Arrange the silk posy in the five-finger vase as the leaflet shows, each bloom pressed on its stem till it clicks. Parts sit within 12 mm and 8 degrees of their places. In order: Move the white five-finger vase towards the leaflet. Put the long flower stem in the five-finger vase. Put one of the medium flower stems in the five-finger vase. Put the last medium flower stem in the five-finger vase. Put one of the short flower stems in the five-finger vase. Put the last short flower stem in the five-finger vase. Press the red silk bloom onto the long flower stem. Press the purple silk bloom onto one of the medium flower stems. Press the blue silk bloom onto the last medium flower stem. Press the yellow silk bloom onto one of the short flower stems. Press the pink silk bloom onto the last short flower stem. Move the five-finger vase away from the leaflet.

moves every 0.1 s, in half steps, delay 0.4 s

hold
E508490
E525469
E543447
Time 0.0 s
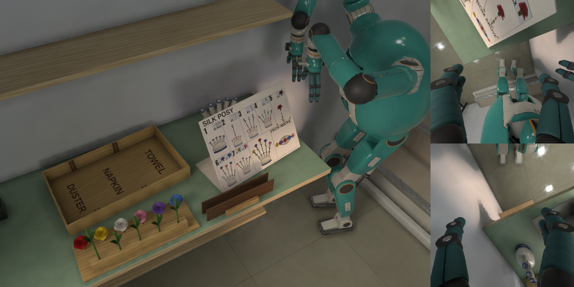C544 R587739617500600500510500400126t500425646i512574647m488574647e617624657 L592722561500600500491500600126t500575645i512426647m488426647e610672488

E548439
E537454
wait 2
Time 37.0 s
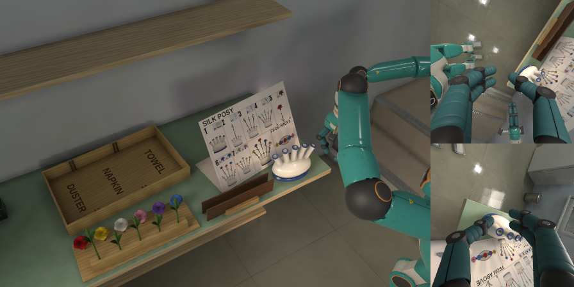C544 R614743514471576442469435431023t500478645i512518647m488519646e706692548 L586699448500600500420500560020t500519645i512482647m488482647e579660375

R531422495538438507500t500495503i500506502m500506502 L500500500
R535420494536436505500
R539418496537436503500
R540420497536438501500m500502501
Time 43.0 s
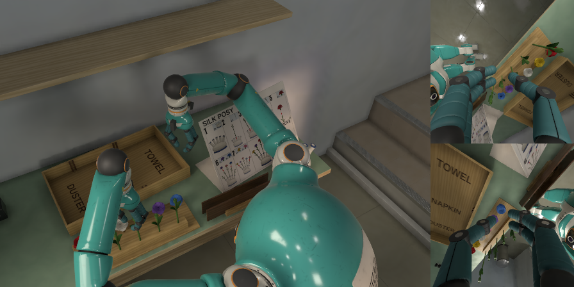C544 R468719476500600500592500460019t500481646i512518646m488518647e515695523 L437719402500600500408500539020t500519645i512482647m488482647e435695335

B514511504
B510508503
B506504502
hold
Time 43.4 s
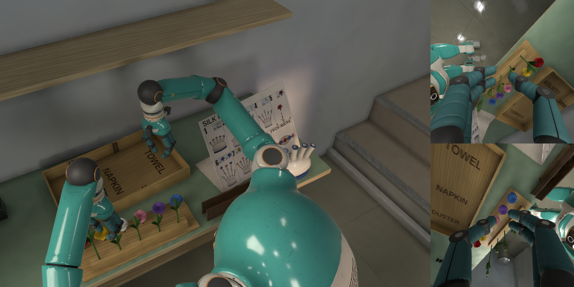C544 R451719470500600500593500463019t500481646i512518646m488518647e497695518 L422719395500600500407500537020t500519645i512482647m488482647e422695328

hold
hold
hold
hold
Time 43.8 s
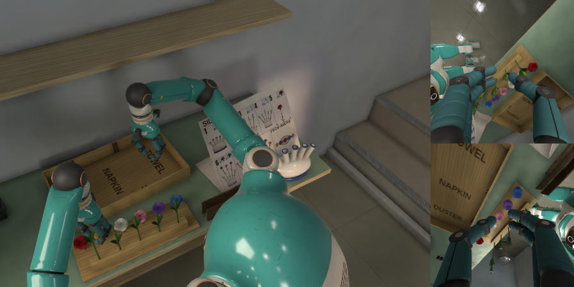C544 R445719467500600500593500464019t500481646i512518646m488518647e490695516 L416719392500600500407500536020t500519645i512482647m488482647e417695326

hold
hold
R489502483e492490490 L496502489e507492485
R475504462e481476477 L489504472e516484464
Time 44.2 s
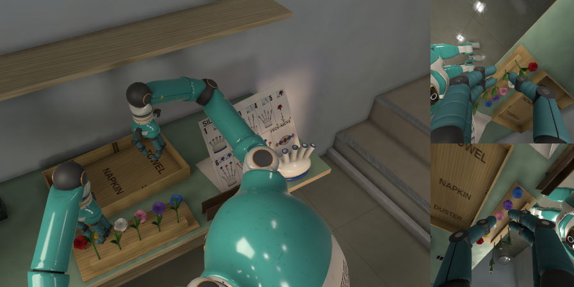C544 R445719468500600500593500464019t500481646i512518646m488518647e490695517 L417719393500600500407500536020t500519645i512482647m488482647e417695326

R459504436e467462457 L482504453e523482447
R445506416e458450439 L479506439e531482435
R435510403e449448421 L476508436e537482433
R429510396e438466410 L477506440e535486440
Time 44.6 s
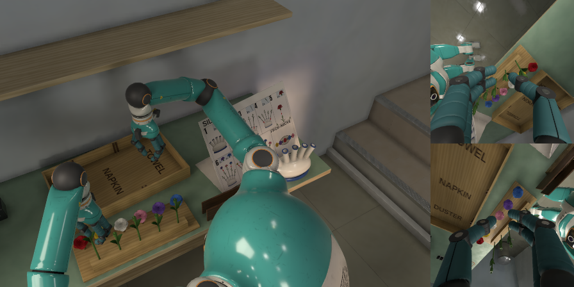C544 R445719467500600499593500464019t500481646i512518646m488518647e489694516 L417719393500600500407500536020t500519645i512482647m488482647e417694324

R427508393 L482504453e525492459
R427510393 L489504470
R427512393 L495502487
R428512395 L499500496
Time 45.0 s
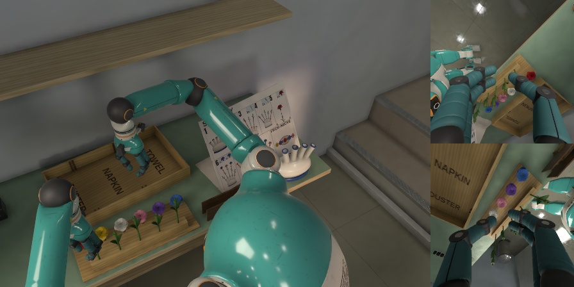C544 R435720453501600500593499464019t500481646i512518646m488518647e480684503 L413720382500600500407500536020t500519645i512482647m488482647e423690311

R433510401
R442512413
R461518442
R480522469501498502500
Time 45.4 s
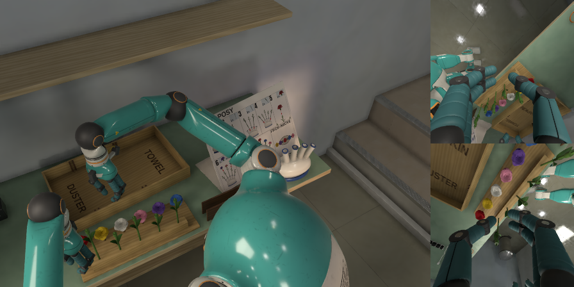C544 R417723427501600500593499464019t500481646i512518646m488518647e466683480 L409721373500600500407500536020t500519645i512482647m488482647e427689305

R492516490
hold
hold
hold
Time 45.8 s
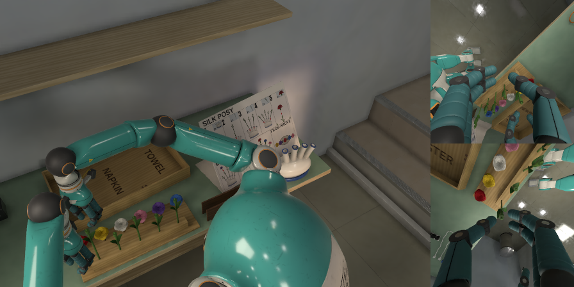C544 R406725410501600500593499464019t500481646i512518646m488518647e460686456 L409721373500600500407500536020t500519645i512482647m488482647e427689305

R494516502499502503500
R488532502
R491538504
R496534501
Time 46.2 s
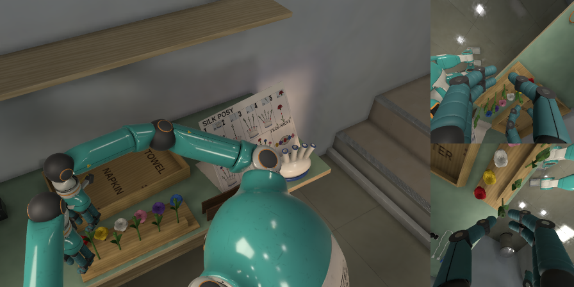C544 R404728407501600500593500464019t500481646i512518646m488518647e459687455 L409721373500600500407500536020t500519645i512482647m488482647e427689305

R500522500
hold
hold
hold
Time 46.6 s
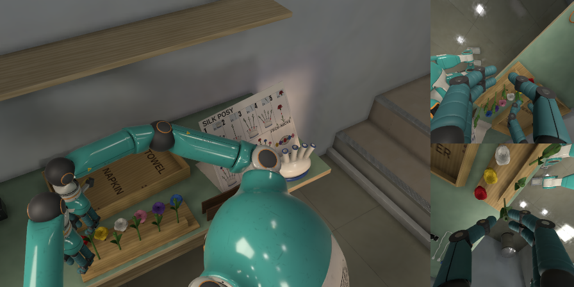C544 R403732408499600500593500464019t500481646i512518646m488518647e458689456 L409721373500600500407500536020t500519645i512482647m488482647e427689305

Rt500505500i500497501m500497501
hold
Rt500505500
Rt500506499i500496500m500496500
Rt500506499i500496499m500495499
Rt500506499i500495499m500495499
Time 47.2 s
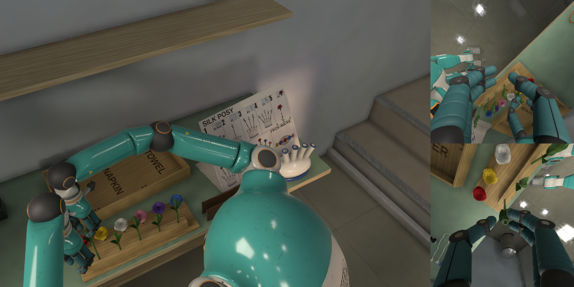C544 R403736408499600500593500464019t500482646i512517647m488518647e458691457 L409721373500600500407500536020t500519645i512482647m488482647e427689305

Rt500505499m500496499
Rt500506498m500495499
Rt500507498m500495499
Rm500494498
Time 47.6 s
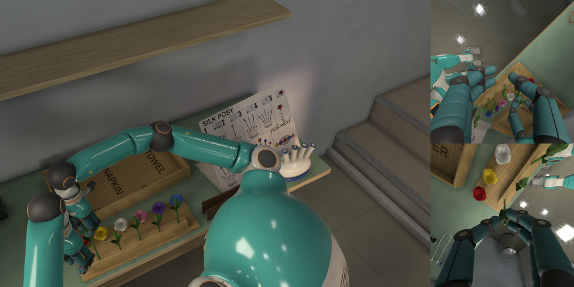C544 R403736408499600500593500464007t500489645i512513647m488514648e458691457 L409721373500600500407500536020t500519645i512482647m488482647e427689305

Rt500507498i500498500m500493498
Rt500507497i500497500
R500496500i500496499
R500482500
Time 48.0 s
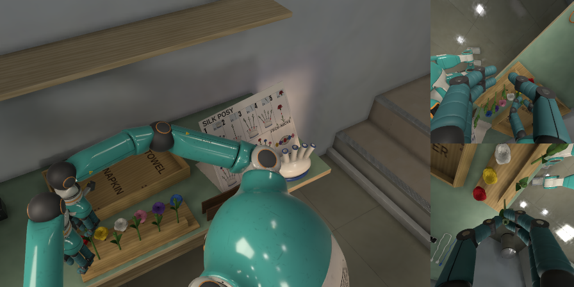C544 R403736408499600500593500464001t500493645i512511647m488512648e458691457 L409721373500600500407500536020t500519645i512482647m488482647e427689305

R500464500 L501500502
R501442502 L508504516
R502430510 L519510538
R513440546 L533516565
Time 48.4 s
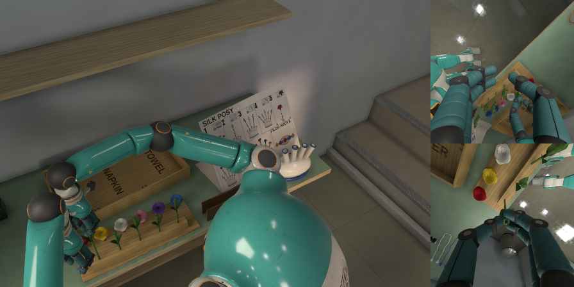C544 R403735408499600500593500464000t500494645i512510647m488513648e458691457 L409721373500600500407500536020t500519645i512482647m488482647e427689305

R525458583 L543520586
R531472610 L550522605
R534480618e537480608 L553526612e471488594
R534484618e546476600 L555528612501500497500e479486602
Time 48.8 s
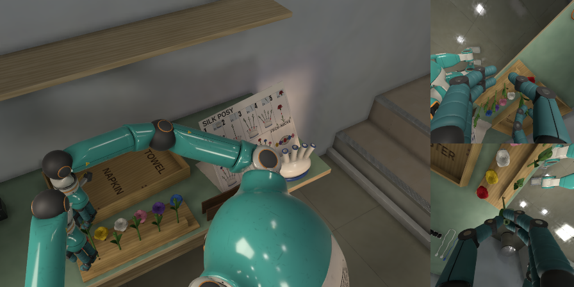C544 R403724409499600500593500464000t500495644i512509647m488513648e460685454 L411722377500600500407500536020t500519645i512482647m488482647e425689308

R534484613e547484591 L556526609
R531486606501498497500 L552524602
R528488592e540492560 L545526590
R519490568e536484540 L529526560
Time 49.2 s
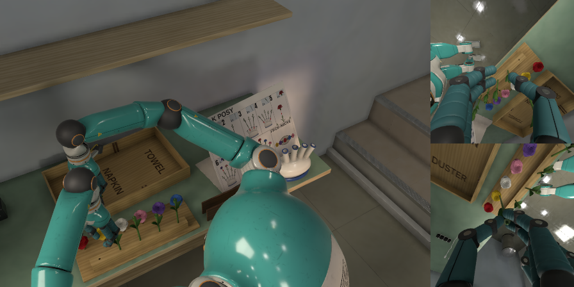C544 R409717430499600500593501464000t500495644i512509647m488513648e465681475 L422727398499600500407500536020t500519645i512482647m488482647e419687325

R514492542e526488524 L515526529
R506496517 L505516509
R501500504
hold
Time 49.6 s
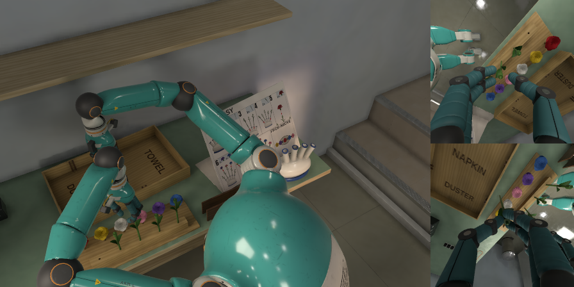C544 R416714453500600500593500464000t500495644i512509647m488513648e475678492 L433733420501600499407501536020t500519645i512482647m488482647e417686347

L500500500
L498502501
L494510502
L493520503501500502500
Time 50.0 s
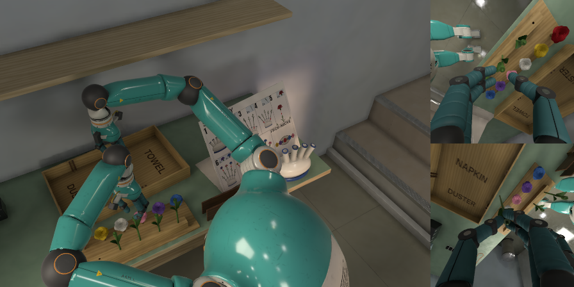C544 R418713458500600500593500464000t500495644i512509647m488513648e479677495 L435736424501600500407501536020t500519645i512482647m488482647e417688351

L494528502
L496532501
L497528499
L499522498
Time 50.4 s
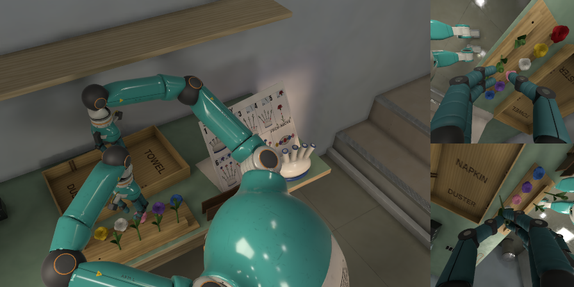C544 R418713458500600500593500464000t500495644i512509647m488513648e479677495 L434737424500600500407500536020t500519645i512482647m488482647e417688351

L500512500
hold
L500500500
hold
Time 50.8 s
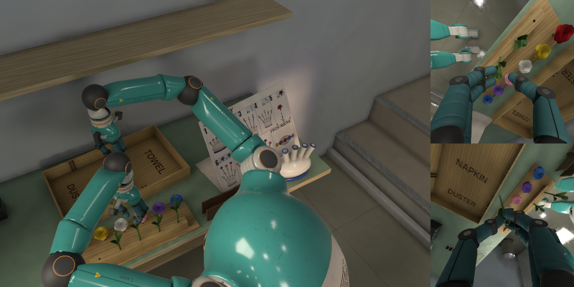C544 R418713458500600500593500464000t500495644i512509647m488513648e479677495 L434743425500600500407500536020t500519645i512482647m488482647e416691351

Lt500497501i500503500m500503500
Lt500496501i500503501m500503501
Lt500495500
Lt500494499i500503501m500503501
Lt500493499i500504500m500504500
Lt500493498i500505499m500505499
Lt500493498m500505499
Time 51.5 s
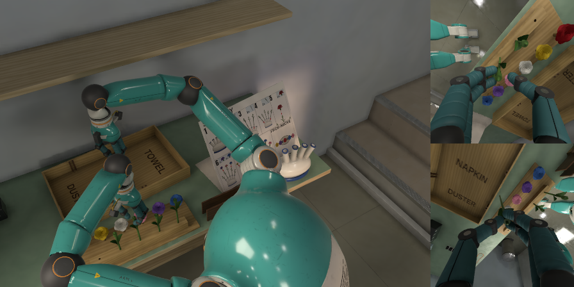C544 R418713458500600500593500464000t500495644i512509647m488513648e479677495 L434745425500600500407500536018t500518646i512483647m488483647e416692351

Li500503499m500503499
Lt500494498i500504499m500503499
Lt500494498i500506498m500504499
Lt500494498m500505498
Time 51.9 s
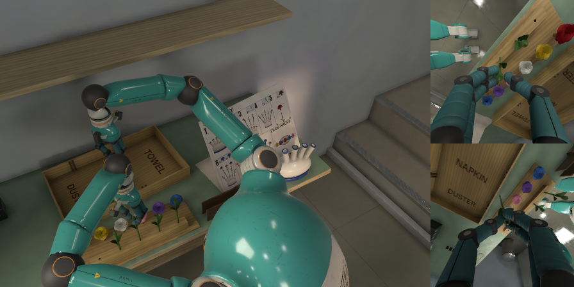C544 R418713458500600500593500464000t500495644i512509647m488513648e479677495 L434745425500600500407500536005t500510645i512487647m488487647e416692351

Lt500494498m500506498
Li500507497
R500498500 L500496500t500494498m500506498
R505482502499502498500 L500480500
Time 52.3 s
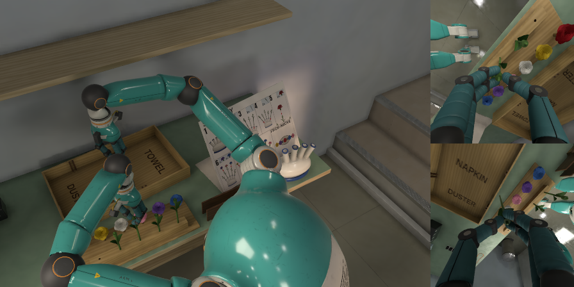C544 R418713458500600500593500464000t500495644i512509647m488513648e479677495 L434745425500600500407500536001t500507644i512489647m488489647e416692351

R514460503 L500458500
R526432505499504496500 L498436501
R533410507498506494500 L491420504501500497500
R537402507497506493500e523446470 L467408515510504492500
R534408506497506493500e539426457 L441404524517506487500
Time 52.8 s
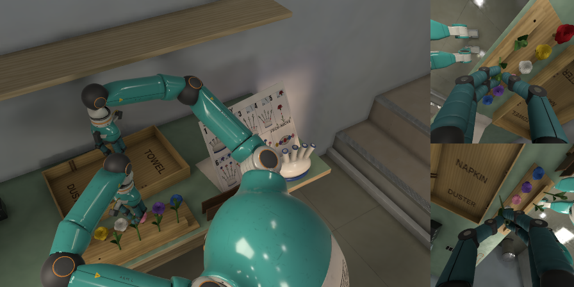C544 R418713458500600500593500464000t500495644i512509647m488513648e479676495 L434744424500600500407500536000t500507645i512489647m488490647e416691351

R525428503e539432455 L431410526520508484500
R517454504499502498500e527454464 L435420525518508485500
R508478503e514478480 L450440521513504489500
Re503492492 L467462515511502494500
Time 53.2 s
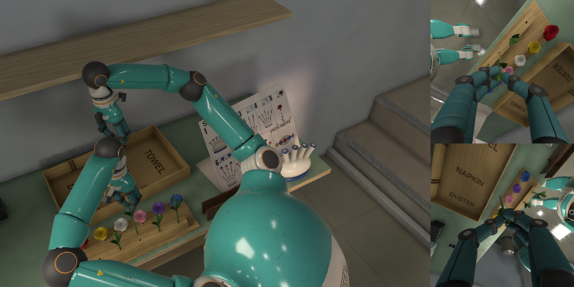C544 R425694460504600498592495460000t500495644i512509647m488513648e482668491 L431726426503600503407501537000t500507645i512489647m488490647e418685351

R500500500 L483484506506502498500
hold
L500500500
hold
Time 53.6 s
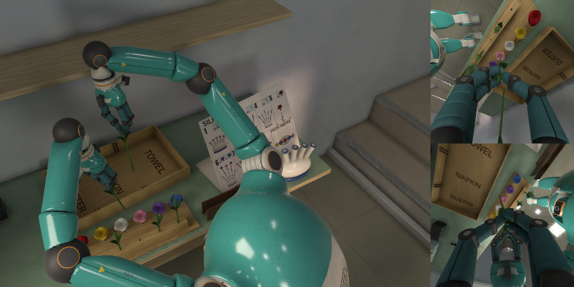C544 R429683461506600497591493459000t500495644i512509647m488513648e489658484 L418709432515598515409507542000t500507645i512489647m488490647e420683355

hold
B498498494
B494496484
B489493473
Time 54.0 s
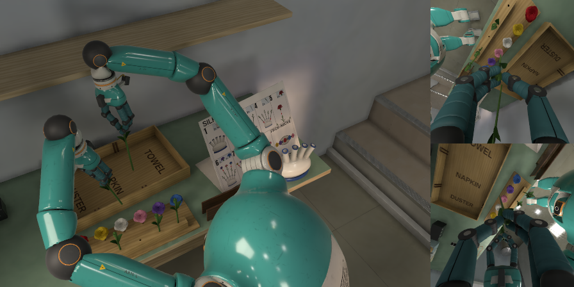C544 R429683461506600497591493459000t500495644i512509647m488513648e489658484 L416707432516597517410507543000t500507645i512489647m488490647e420683356

B484490462
B480487452
B477485443
B474484436
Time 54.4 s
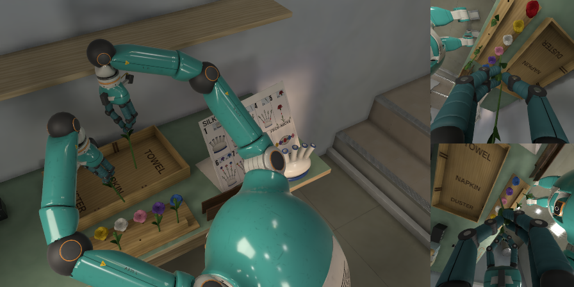C544 R432683464507600497589493456000t500495644i512509647m488513648e492658485 L418707436516597517411507546000t500507645i512489647m488490647e420683358

B471482430
B469481425
B468481422
B467481421
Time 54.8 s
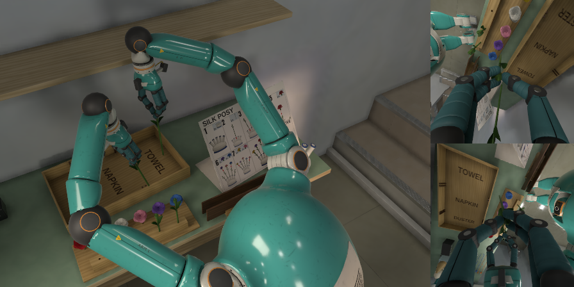C544 R456683481506600496582493443000t500495644i512509647m488513648e515658491 L438707455519597514419507559000t500507645i512489647m488490647e427683376

B467481422
B468481424
B470482427
B473483433
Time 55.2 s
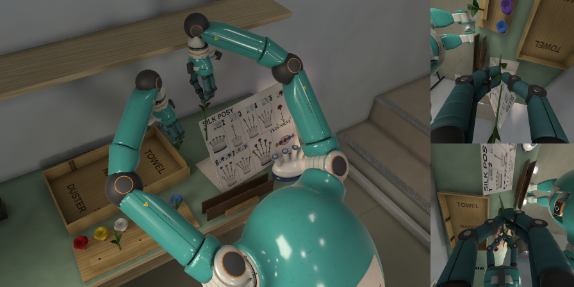C544 R494683498505600495567493426000t500495644i512509647m488513648e553658495 L471707478521597509435507575000t500507645i512489647m488490647e441683402

B476485440
B479486448
B483489457
B487491467
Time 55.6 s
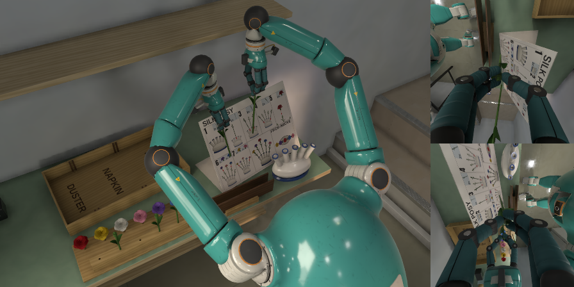C544 R531683505503600494550493414000t500495644i512509647m488513648e593658490 L504707490523597505451507587000t500507645i512489647m488490647e463683425

B491494478
B496497489
hold
hold
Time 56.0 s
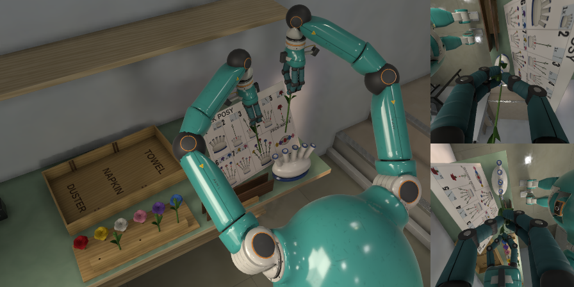C544 R563683506502600493535493406000t500495644i512509647m488513648e619658481 L533707495523597501467507594000t500507645i512489647m488490647e480683438

hold
hold
R509516504
R518536509497498501500
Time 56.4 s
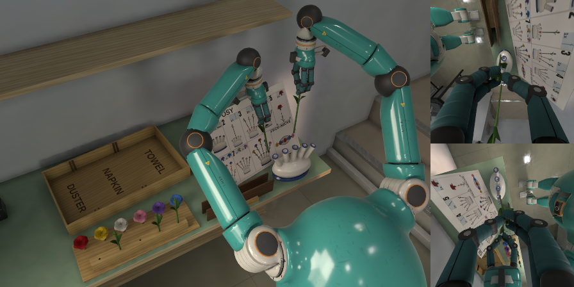C544 R567683506502600493532493405000t500495644i512509647m488513648e625658478 L538707496523597501470507595000t500507645i512489647m488490647e485683441

R527558518494496504500
R531570519493496506500
R524562514
R512542507
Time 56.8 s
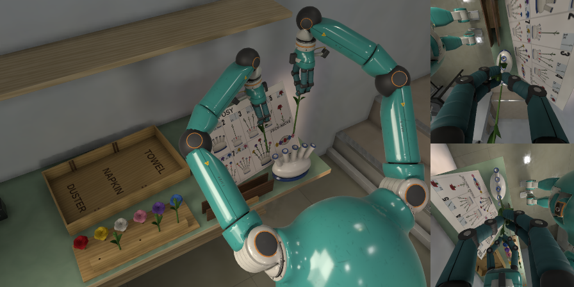C544 R568686506502600493532493406000t500495644i512509647m488513648e626658478 L538707496524597501470507595000t500507645i512489647m488490647e485683440

R502522501
R500508500
hold
hold
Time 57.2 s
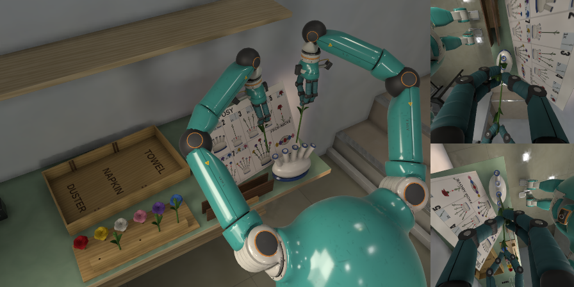C544 R574698509500599490534490407000t500495644i512509647m488513648e637663484 L538707496523597501470507595000t500507645i512489647m488490647e485683440

R501510503497500501500
R501522503497502503500
R502528501497502503500
R500528500
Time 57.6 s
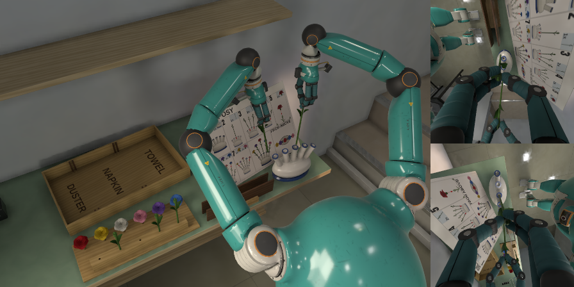C544 R574700510500599490534491407000t500495644i512509647m488513648e638664484 L538707496523597501470507595000t500507645i512489647m488490647e485683440

R500534500
R500540500e509506504
R500538500
R500532500
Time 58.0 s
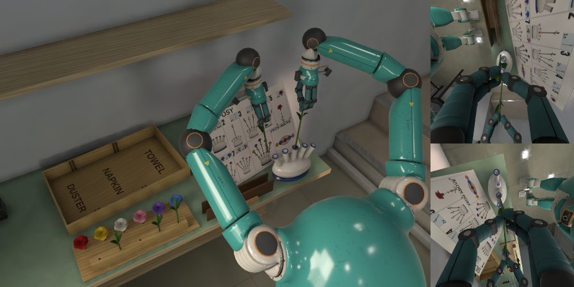C544 R574705510498599488534489406000t500495644i512509647m488513648e640666485 L538707496523597501470507595000t500507645i512489647m488490647e485683440

R500518500
R500506500
hold
hold
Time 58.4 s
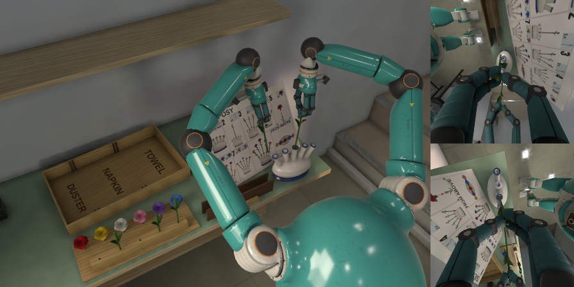C544 R574713510498599488534489406000t500495644i512509647m488513648e642668487 L538707496523597501470507595000t500507645i512489647m488490647e485683441

Rt500500499i500501500m500496499
Rt500499500i500499500m500499500
R500498500t500499500i500502500m500502500
Rt500498500i500503500m500503500
Rt500497500i500505500m500504499
Rt500490500i500509500m500507499
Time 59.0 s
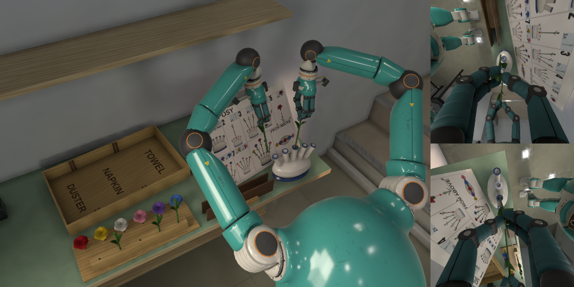C544 R574715510498599488534489406000t500495644i512509647m488513648e643669487 L538707496523597501470507595000t500507645i512489647m488490647e485683440

Rt500486501i500515500m500511498
Ri500515500m500510498
Rt500492501i500513500m500508498
Ri500502500m500499500
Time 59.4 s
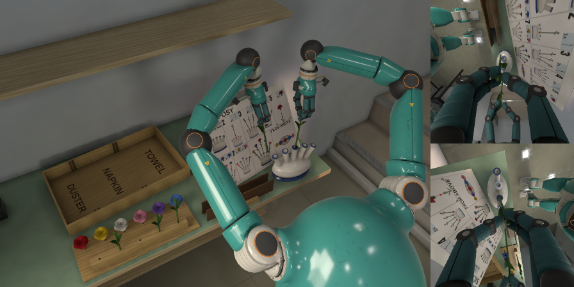C544 R574714510498599488534489406003t500493644i512510646m488515648e643669487 L538707496523597501470507595000t500507645i512489647m488490647e485683441

Ri500497500
Ri500495500m500495501
hold
R500498500
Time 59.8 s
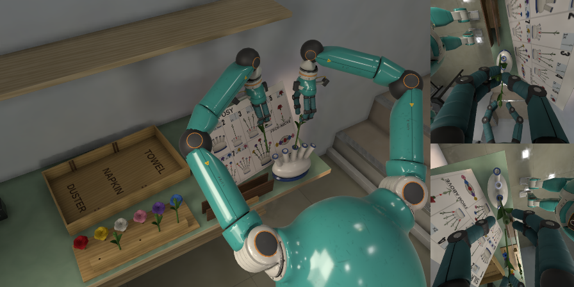C544 R574714510498599488534489406029t500479645i512526646m488526646e643669487 L538707496523597501470507595000t500507645i512489647m488490647e485683441

hold
hold
hold
R501486503t500497500i500502500m500502500 L519502506502498501500
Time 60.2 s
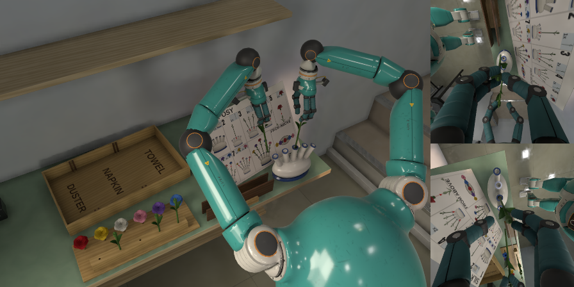C544 R574714510498599488534489406028t500477646i512523646m488523647e643669487 L538707496523597501470507595000t500507645i512489647m488490647e485683441

R504472506 L541504515504498500500
R517458511504498500500t500498500 L566508523508496501500
R534454516509496499500 L577510528510494502500
R551462519513496499500 L563516521508496501500
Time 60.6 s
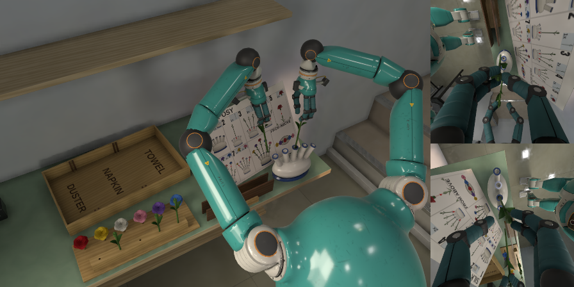C544 R574714510498599488534489406027t500477646i512522646m488522647e643668487 L538707496523597501470507595000t500507645i512489647m488490647e485683441

R558474522514496497500 L536522513504498500500
R546482519512496496500 L514518503
R528490511508498497500
R513496505
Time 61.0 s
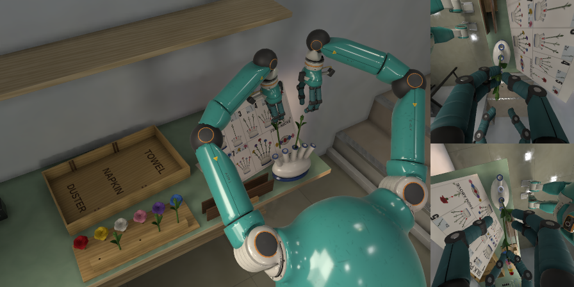C544 R579705513498600492535493407032t500475646i512524646m488524647e644667485 L552709501522597507467501594000t500507645i512489647m488490647e492682445

R506498502502500501500
hold
hold
hold
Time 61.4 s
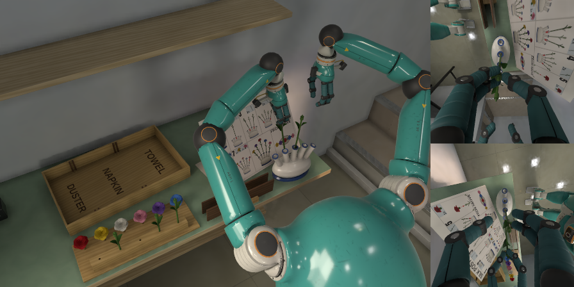C544 R588702516500600500537500407032t500475646i512524646m488524647e651666483 L555712502522597508466500594000t500507645i512489647m488490647e494683446

hold
R498500499
L499500502
hold
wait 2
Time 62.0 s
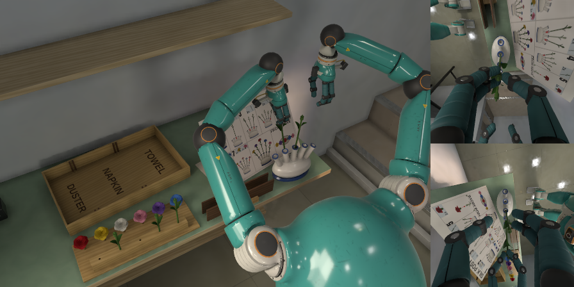C544 R588702516500600500537500407032t500475646i512524646m488524647e652666483 L555712502523597508466500594000t500507645i512489647m488490647e494683446

L503510499
L507522499
L508526501
L507526503
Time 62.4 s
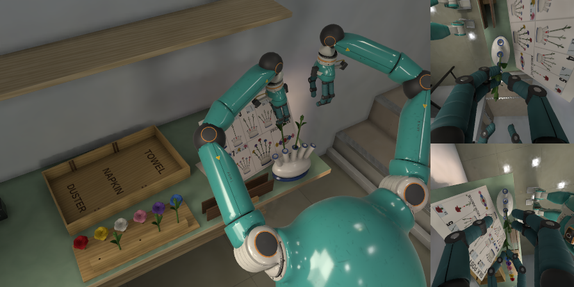C544 R588702516500600500537500407032t500475646i512524646m488524647e651666483 L555712502523597508466500594000t500507645i512489647m488490647e494683446

L507534503
L507540503
L507538503
L508532501
